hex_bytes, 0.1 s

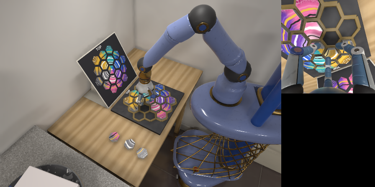R 16 822 704, 1 100 -1, -100 1 7, 47, tips 0 -31 146, 27 16 147, -28 16 146. Base. Camera 892, -1 74 67, 100 1 0

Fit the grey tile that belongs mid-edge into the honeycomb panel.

9138B57FC802800846A81800800800800800800800800800800800800
